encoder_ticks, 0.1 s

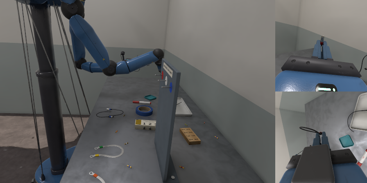R joints -1 25 87 40 -79 12, 675 -63 230, 44 64 -62, 6 -72 -70, 9. L joints -32 -4 101 -101 -62 -85, 545 151 281, 84 50 22, 49 -87 9, 9. Torso joints 785. Base. Camera 135 -1260 520, 27 90 -34, 96 -27 5
2037,2333,3034,2508,1150,2189,9,1680,1998,3193,898,1338,1079,9,785,0,0,2048

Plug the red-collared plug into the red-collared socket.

2031,2329,3024,2570,1143,2365,0,1722,2005,3149,766,1428,950,0,785,0,0,2048
